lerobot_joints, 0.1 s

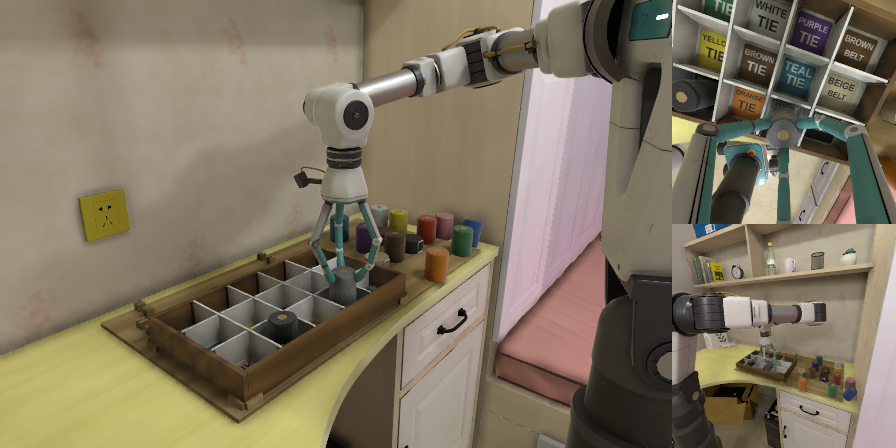R joints 79 67 -94 113 -101 78 -7, 411 -273 106, 0 -1 -100, -58 -81 0, 39, tips 0 -27 200, 22 13 199, -22 13 199. Torso joints 391. Base. Camera 199 515 494, 26 -91 -34, -96 -28 0
{"j1.pos": 78.7, "j2.pos": 67.3, "j3.pos": -93.8, "j4.pos": 113.4, "j5.pos": -101.2, "j6.pos": 78.3, "j7.pos": -6.7, "grip.pos": 22, "thumb_x.pos": 0.0, "thumb_y.pos": -26.8, "thumb_z.pos": 199.7, "index_x.pos": 22.2, "index_y.pos": 12.8, "index_z.pos": 199.4, "middle_x.pos": -22.2, "middle_y.pos": 12.5, "middle_z.pos": 199.1, "t1.pos": 391.2, "forward.pos": 0.0, "left.pos": 0.0, "turn_left.pos": 0.0}

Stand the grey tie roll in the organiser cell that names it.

{"j1.pos": 76.4, "j2.pos": 66.7, "j3.pos": -94.6, "j4.pos": 112.2, "j5.pos": -103.0, "j6.pos": 75.8, "j7.pos": -6.8, "grip.pos": 21, "thumb_x.pos": 0.0, "thumb_y.pos": -25.5, "thumb_z.pos": 198.8, "index_x.pos": 21.6, "index_y.pos": 11.7, "index_z.pos": 199.1, "middle_x.pos": -21.3, "middle_y.pos": 12.1, "middle_z.pos": 198.8, "t1.pos": 391.3, "forward.pos": -0.1, "left.pos": -0.1, "turn_left.pos": 0.0}
